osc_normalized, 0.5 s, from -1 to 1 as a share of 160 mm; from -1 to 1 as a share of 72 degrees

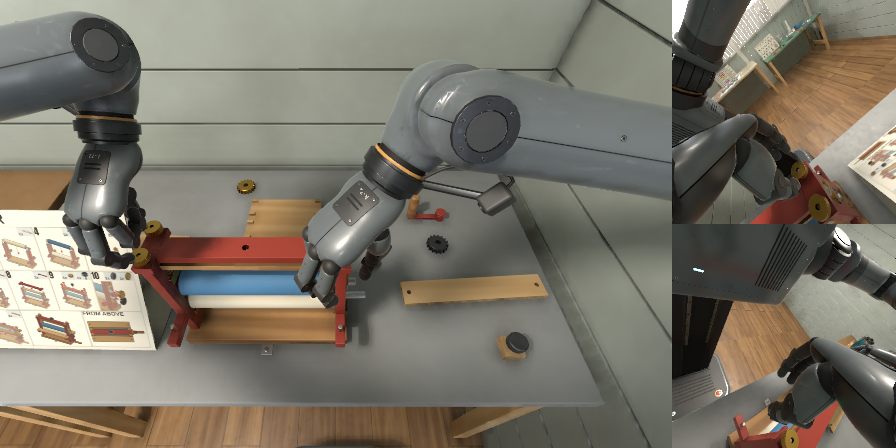R 323 -14 332, 0 0 -100, -52 85 0, 37, tips 17 20 124, 26 74 125, 6 74 124, -13 40 67. L 396 289 322, 1 0 -100, 99 -10 1, 37, tips 17 -20 124, 26 -74 125, 6 -74 124, -13 -40 67. Base. Head 0 50. Camera 127 0 680, 64 0 -77, 0 -100 0

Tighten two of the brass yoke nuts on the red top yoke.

[0.002, 0.001, 0.018, 0.000, 0.000, 0.000, 0.23, 0.000, 0.000, 0.000, 0.000, 0.000, 0.000, 0.000, 0.000, 0.000, 0.000, 0.000, 0.000, 0.002, 0.002, 0.055, 0.000, 0.000, 0.000, 0.22, 0.000, 0.000, 0.000, 0.000, 0.000, 0.000, 0.000, 0.000, 0.000, 0.000, 0.000, 0.000, 0.000, 0.000, 0.000, 0.000, 0.000]
